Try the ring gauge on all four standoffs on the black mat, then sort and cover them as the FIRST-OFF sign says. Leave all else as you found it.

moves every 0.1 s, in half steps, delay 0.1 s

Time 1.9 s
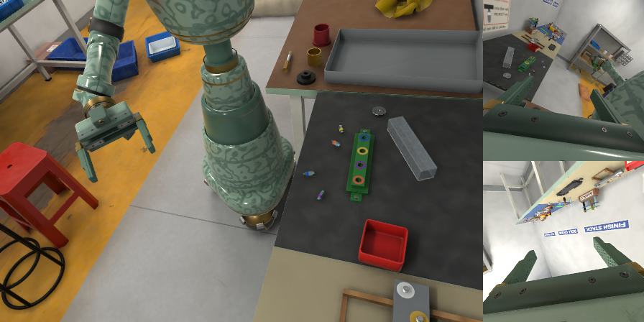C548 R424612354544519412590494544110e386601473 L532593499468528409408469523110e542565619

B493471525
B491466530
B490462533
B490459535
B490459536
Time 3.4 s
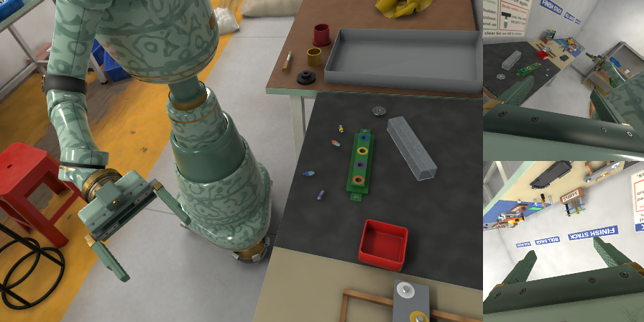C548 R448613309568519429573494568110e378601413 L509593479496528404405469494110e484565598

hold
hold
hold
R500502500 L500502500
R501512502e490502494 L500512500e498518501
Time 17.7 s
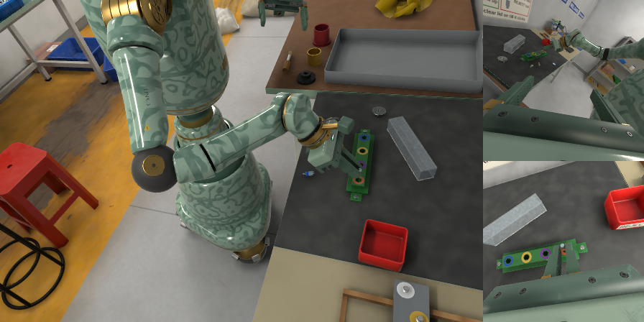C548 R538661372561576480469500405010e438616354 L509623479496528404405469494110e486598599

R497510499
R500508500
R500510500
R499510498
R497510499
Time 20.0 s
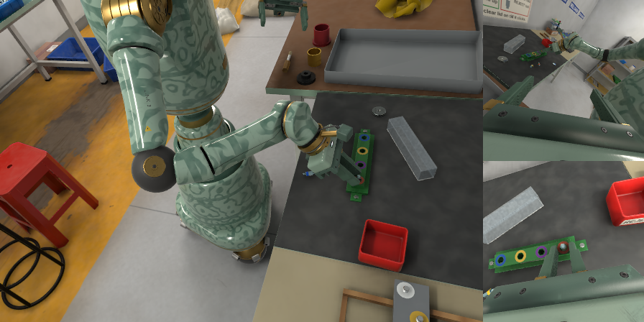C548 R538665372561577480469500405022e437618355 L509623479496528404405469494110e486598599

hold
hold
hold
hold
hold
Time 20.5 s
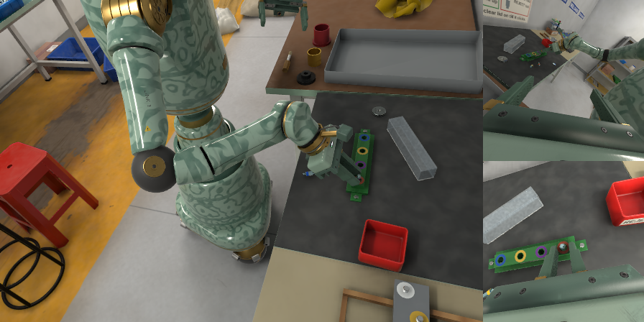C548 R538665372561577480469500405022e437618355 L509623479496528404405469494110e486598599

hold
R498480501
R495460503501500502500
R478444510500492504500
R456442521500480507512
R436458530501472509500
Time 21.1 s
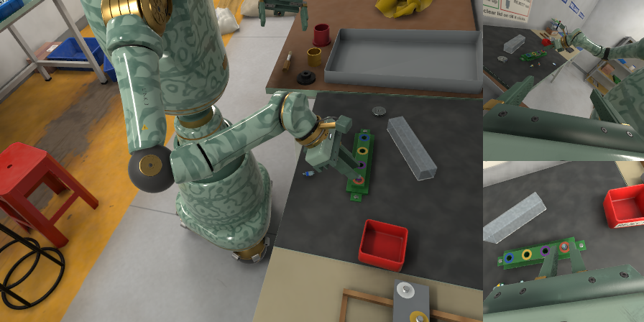C548 R536658373560578482471500404022e437614352 L509623479496528404405469494110e486598599

R424482537502466511500
R420512537503464512500
R423534538502464511500
R441548530502472508500
R462552518503482505500
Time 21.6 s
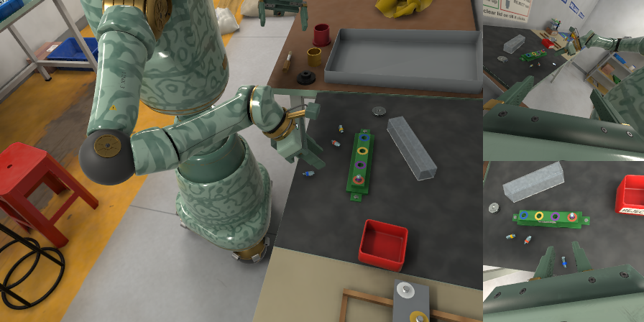C548 R519655380557582497497499400034e428592342 L509623479496528404405469494110e486598599

R480544509
R490530503
R498514501
R498504501
hold
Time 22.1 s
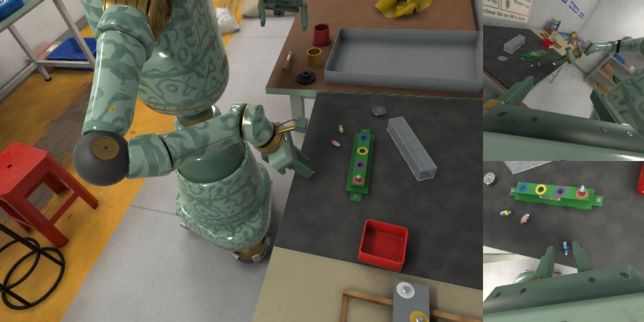C548 R511666384554584505508500400034e426594343 L509623479496528404405469494110e486598599

hold
hold
R501502497500502500494
R500506496498504501500
R500508496497506499500
R501510497499506498500
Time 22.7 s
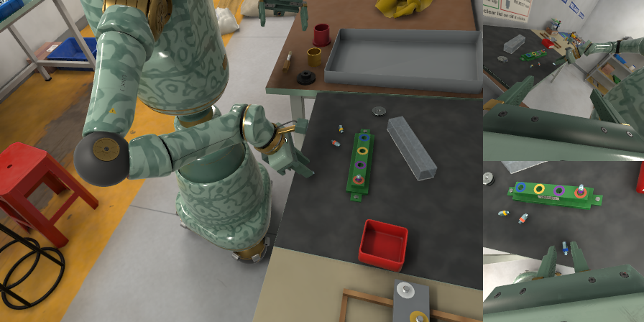C548 R511667383554584503507500400028e425595343 L509623479496528404405469494110e486598599

R499510498
R498510501
R498510501
R500510500
R500510500
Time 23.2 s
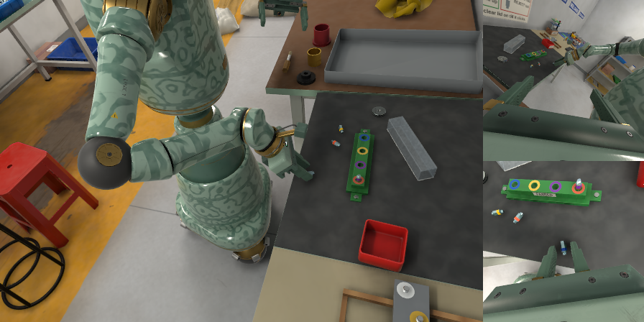C548 R511670383554584502504500400028e424599345 L509623479496528404405469494110e486598599

R500510500
R500500500
hold
hold
hold
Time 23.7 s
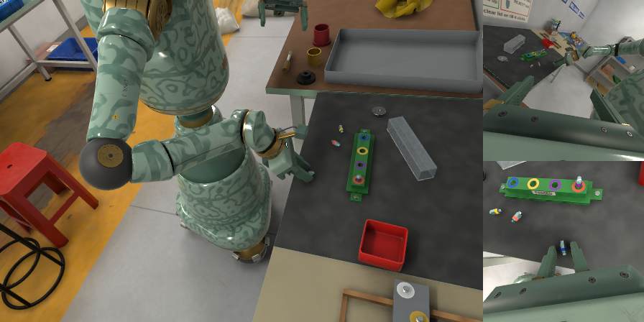C548 R511671383554584502504500400028e424600345 L509623479496528404405469494110e486598599

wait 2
R498498501
R496498500500500500487
R497500499
R498502501
hold
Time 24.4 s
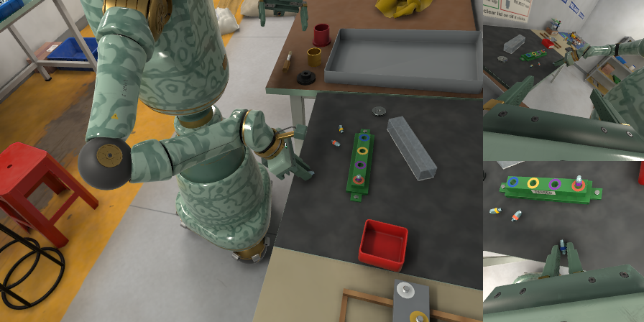C548 R511671383554584502504500400015e424599345 L509623479496528404405469494110e486598599

hold
R498500501500500500493
hold
hold
hold
R502480499498500501497
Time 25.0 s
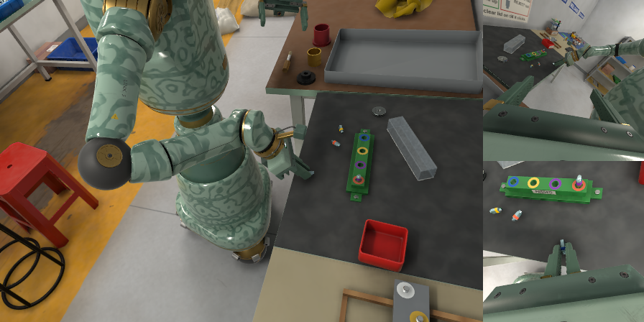C548 R511671383555584502504500400010e424599345 L509623479496528404405469494110e486598599

R503460501494498501500
R509452504485492502500
R515456505477486504500
R519464505472482504500
R521472504471480505500
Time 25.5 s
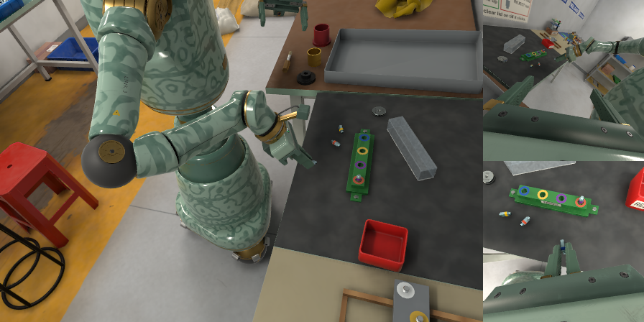C548 R513661384553585495512487402010e427597344 L509623479496528404405469494110e486598599

R520478507469480506500
R520482507467480507500
R520484507468480509500
R521486504468482509500
R521488504469482511500
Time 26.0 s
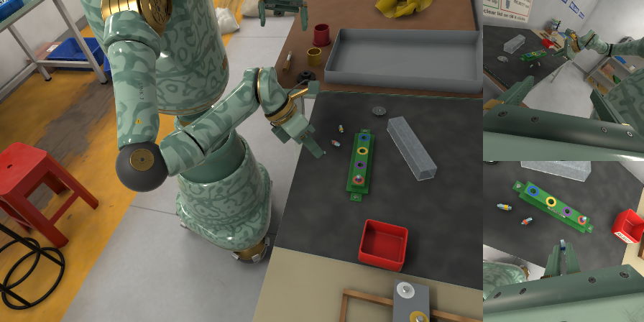C548 R519656386549585480532461414010e436608348 L509623479496528404405469494110e486598599

R520490507469482511500
R520492507470480513500
R519492505471480514500
R519492505471482514500
R519494505471482514500
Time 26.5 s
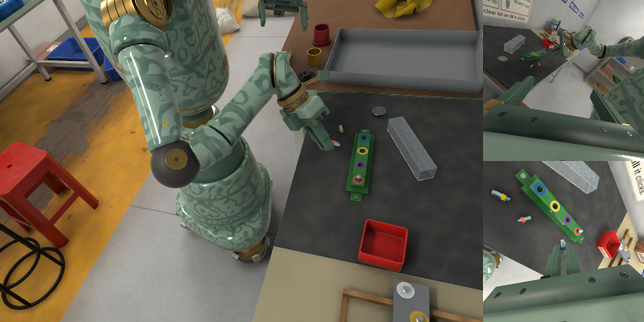C548 R524653387544582465552444435010e448616355 L509623479496528404405469494110e486598599

R519496505471482517500
R519498505471482517500
R518498508473484518500
R518498508474484519500
R519498505473484521500
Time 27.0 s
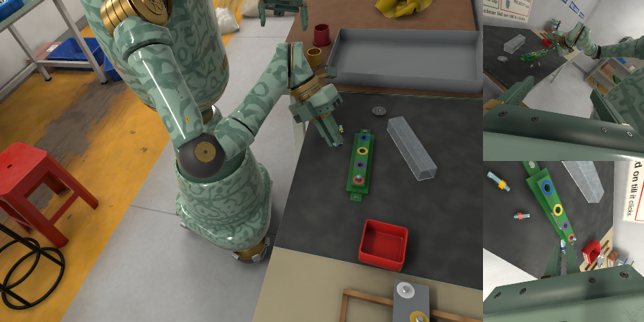C548 R529653389539578452568440458010e459621363 L509623479496528404405469494110e486598599

R519498505473484521500
R520500507474484522500
R520502507476484523500
R519502505476484523500
R517502506476484526500
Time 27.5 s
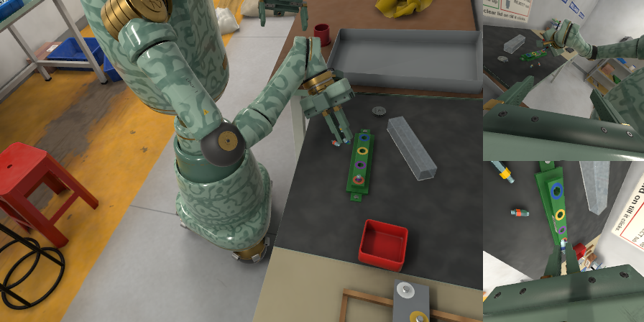C548 R536653390531572438586451487010e468624372 L509623479496528404405469494110e486598599

R520502507476486526500e517524550
R520504507477486525500e502542568
R517508506478488526500e501538566
R516510504477488527500e511520551
R519510505477488527500e519504537
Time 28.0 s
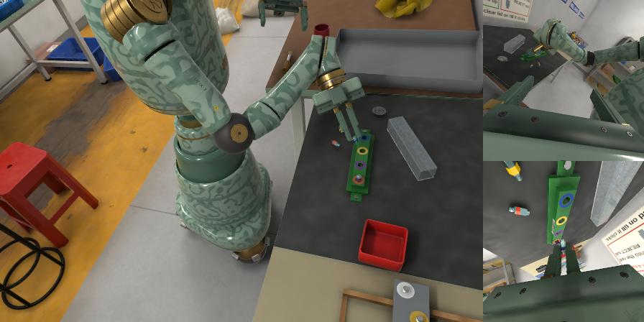C548 R541654392523564426596474507010e472631386 L509623479496528404405469494110e486598599

R519512505479488528500e524496530
R515514505484490523500e522494522
R512516505488492519500e517496518
R508518502492494514500
R504518502495498507500
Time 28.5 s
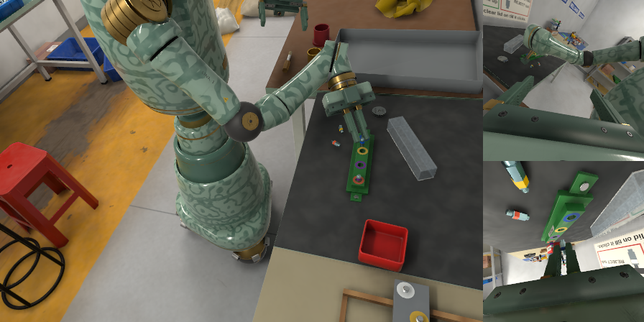C548 R546658393517555419598498519010e478631394 L509623479496528404405469494110e486598599

R501510502
R500502500
R499500498500498500500
hold
hold
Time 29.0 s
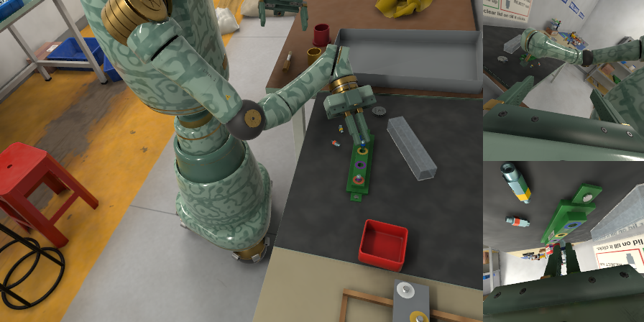C548 R546660393517554418598500520010e479630395 L509623479496528404405469494110e486598599

hold
R500500500
R500504500
R500508500500498500500
R500508500
R500508500497498499500
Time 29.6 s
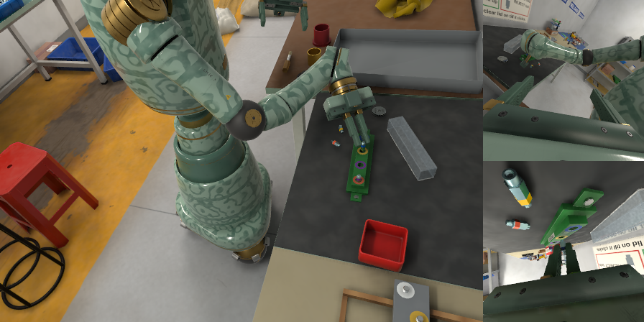C548 R546662393517554418598500521010e479630394 L509623479496528404405469494110e486598599

R500508500
R500508500500500500500
R500508500
R498510501
R500508500
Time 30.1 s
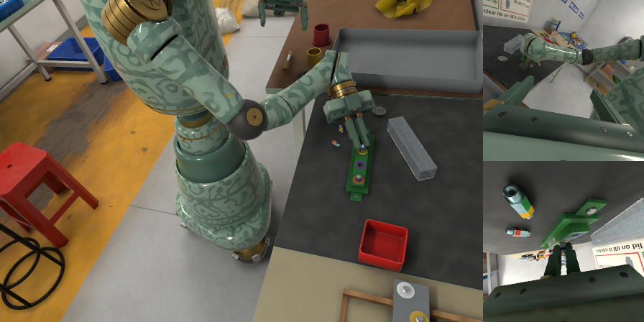C548 R546664393518553417598500521010e480629394 L509623479496528404405469494110e486598599

R499512498
R499510498
R499500498
hold
hold
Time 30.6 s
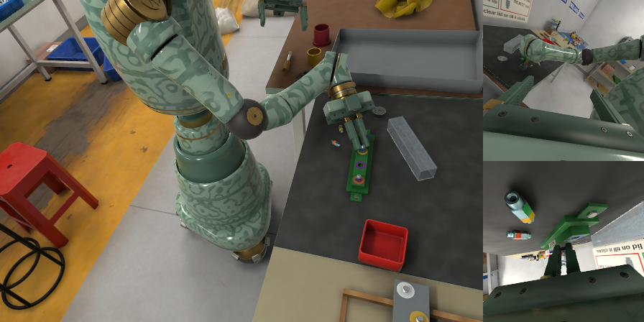C548 R546665393518553417598501521010e480629394 L509623479496528404405469494110e486598599

hold
hold
hold
R500500500500500500512
hold
hold
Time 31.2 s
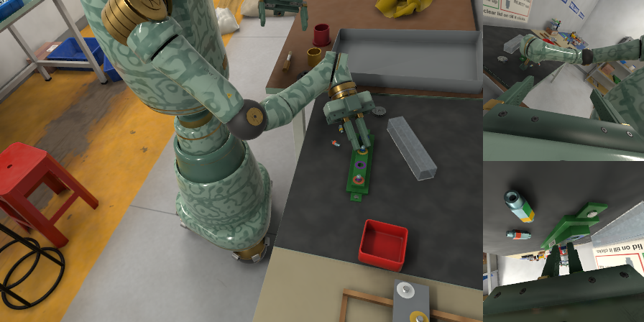C548 R546665393518554417598501521022e480629394 L509623479496528404405469494110e486598599

R499500498
hold
hold
hold
hold
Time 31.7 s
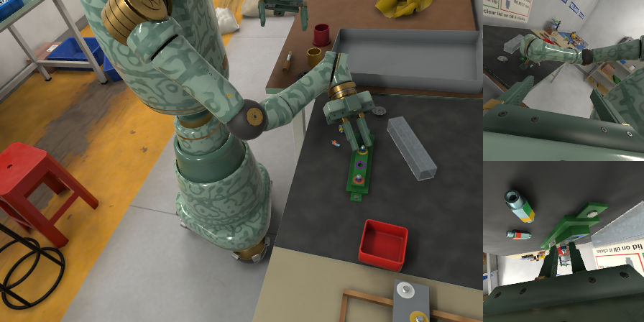C548 R546665393518554417598500521022e480629394 L509623479496528404405469494110e486598599

hold
hold
R500496500
R499482498
R497464502502498499500
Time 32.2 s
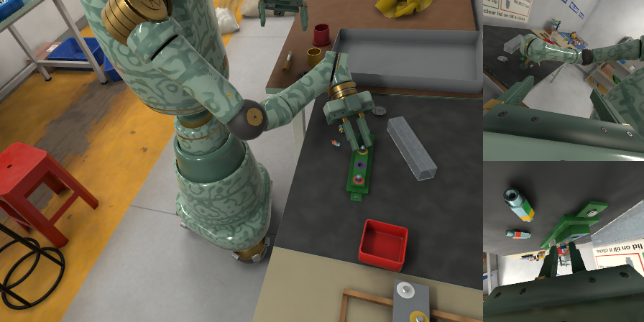C548 R546664393518554417598501521022e480629394 L509623479496528404405469494110e486598599

R490450510503490501500
R481446515505482504512e464526502
R474458520507474505500e458526495
R470476524509470504500e457520481
R470492524506468503500e461510469
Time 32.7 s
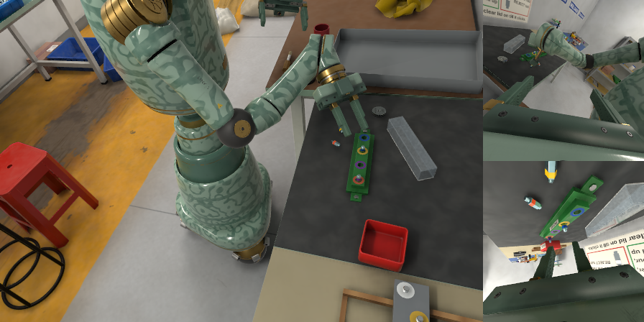C548 R542653397529559424593501536034e473634393 L509623479496528404405469494110e486598599

R470504524506466503500e464502461
R471518526505466501500
R471532526505468501500
R478544522504474502500
R485548513504482502500
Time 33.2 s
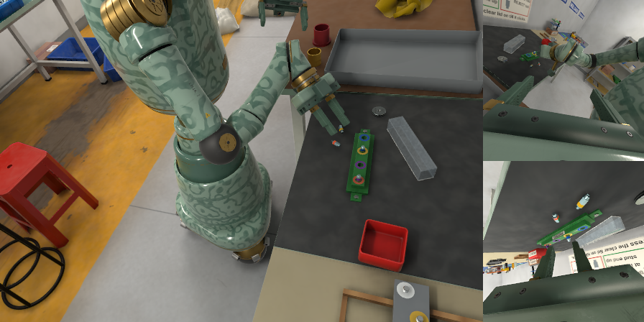C548 R534657404549563440578500563034e464633381 L509623479496528404405469494110e486598599

R491542508503490501500
R495530503
R498514501
hold
hold
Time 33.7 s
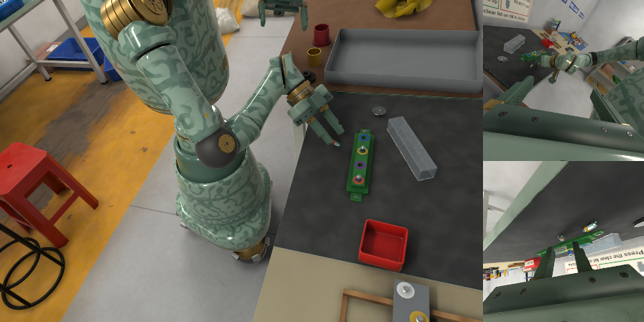C548 R533665405552564444574500568034e463630376 L509623479496528404405469494110e486598599

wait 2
R500502500500500500494
R498506501
R498508501
R498510501
R500510500
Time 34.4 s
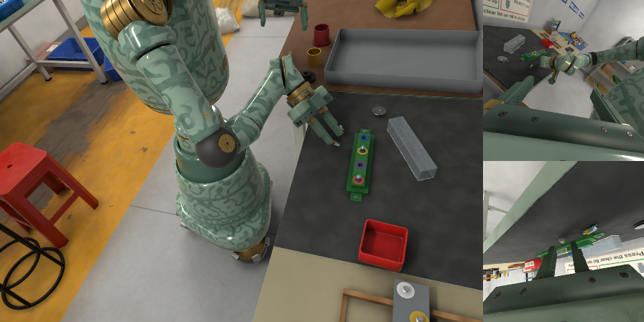C548 R532667406552564444574500568028e463630377 L509623479496528404405469494110e486598599

R500510500
R500510500
R498510501
R498510501
R500510500
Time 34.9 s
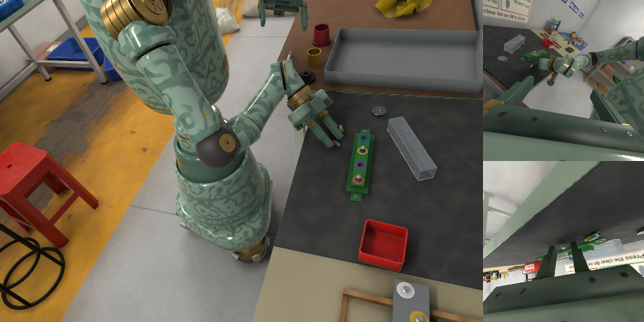C548 R532670406552564444574500568028e463631377 L509623479496528404405469494110e486598599

R500500500
hold
hold
hold
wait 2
R500500500500500500487
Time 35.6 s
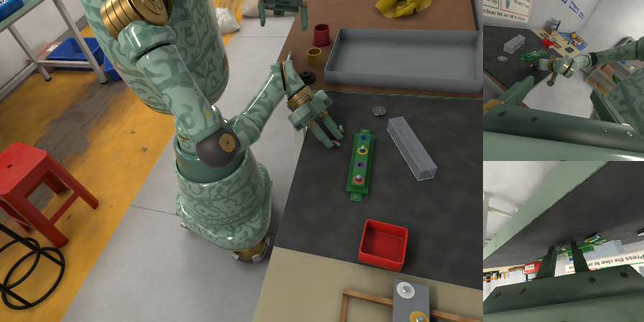C548 R532670406552564444574500568028e463631377 L509623479496528404405469494110e486598599

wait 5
R500500500500500500492
hold
hold
hold
hold
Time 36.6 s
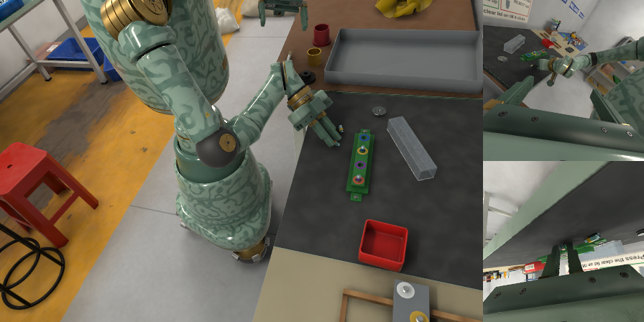C548 R532670406552564443574500567010e463631377 L509623479496528404405469494110e486598599

hold
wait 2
R500480500503500501500
R502460499505500501500
R506452499515500503500
R510452497526502506500
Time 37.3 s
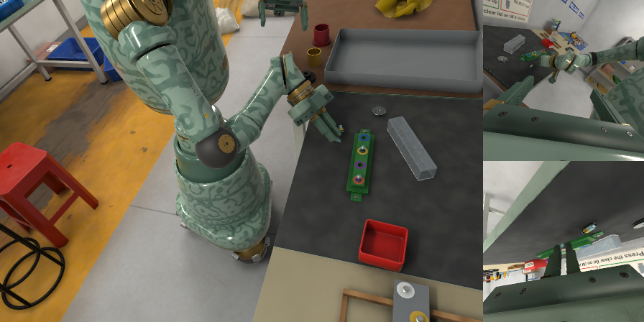C548 R533665406551567446574498568010e463631377 L509623479496528404405469494110e486598599

R512458497532502507500
R513468499535504508500
R513476499536506509500
R514480496535506512500
R514484496535506512500
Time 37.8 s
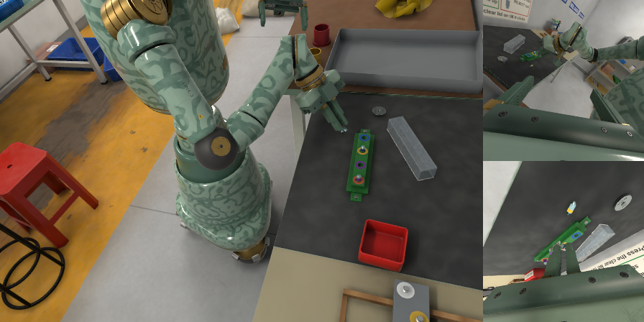C548 R536656405545582465576485563010e464627372 L509623479496528404405469494110e486598599

R512488497535506512500
R513490499535506512500
R515492498534506515500
R514494496534506515500
R512494497534506515500
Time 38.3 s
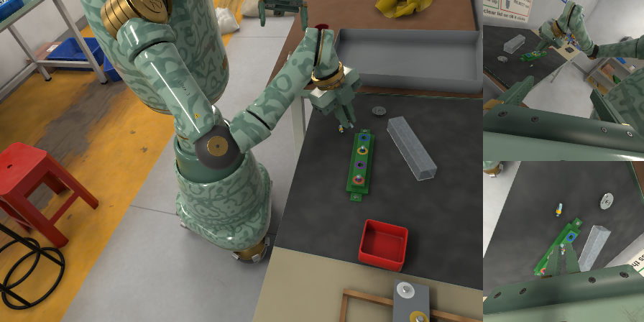C548 R540653405531595495583476551010e466622368 L509623479496528404405469494110e486598599

R512496497533508518500
R512498497532508519500
R513498499532508519500
R512500497530508520500
R512502497530506520500
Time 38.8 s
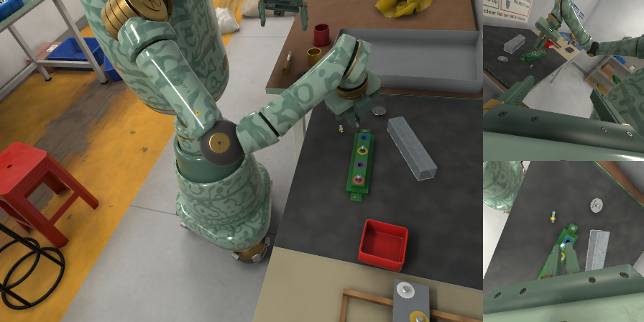C548 R544652404515596523590477537010e469619367 L509623479496528404405469494110e486598599

R512504497530506520500
R513506499529506522500
R513508499527506523500
R512512497527506523500
R512516497527506523500
